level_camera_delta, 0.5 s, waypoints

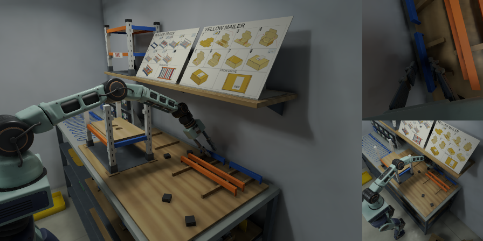R 161 502 1045, 59 80 4, -67 52 -53, 36. Base. Camera 568, 0 30 95, 100 -1 0

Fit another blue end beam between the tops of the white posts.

R501513500497500503500
